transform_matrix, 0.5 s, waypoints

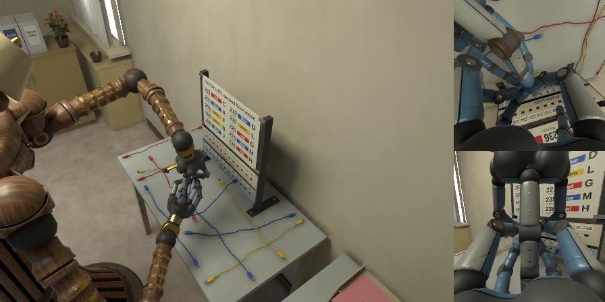R 633 16 1027, 66 69 31, 66 -33 -67, 30, tips 0 -25 179, 25 0 179, 0 25 179, -25 0 179. L 654 38 1029, 22 22 -95, -72 69 0, 8, tips 0 14 161, 116 0 177, 1 -13 161, -116 0 177. Base. Camera 365 -934 2049, 31 69 -65, 92 -40 2
right matrix: 0.356 0.664 0.658 0.633 -0.646 -0.334 0.687 0.016 0.675 -0.669 0.310 1.027; gripper: 0.030; thumb: 0.000 -0.025 0.179; index: 0.025 0.000 0.179; middle: 0.000 0.025 0.179; ring: -0.025 0.000 0.179
left matrix: -0.660 -0.720 0.216 0.654 -0.684 0.694 0.225 0.038 -0.311 0.001 -0.950 1.029; gripper: 0.008; thumb: 0.000 0.014 0.161; index: 0.116 0.000 0.177; middle: 0.001 -0.013 0.161; ring: -0.116 0.000 0.177
base: 0.000 0.000 0.000

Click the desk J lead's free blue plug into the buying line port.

right matrix: 0.357 0.662 0.659 0.633 -0.646 -0.335 0.686 0.017 0.675 -0.671 0.308 1.027; gripper: 0.011; thumb: 0.000 -0.014 0.179; index: 0.015 0.000 0.179; middle: 0.000 0.016 0.179; ring: -0.016 0.000 0.179
left matrix: -0.660 -0.720 0.215 0.655 -0.684 0.694 0.224 0.038 -0.311 0.001 -0.951 1.029; gripper: 0.000; thumb: 0.000 0.007 0.156; middle: -0.001 -0.001 0.153
base: 0.000 0.000 0.001
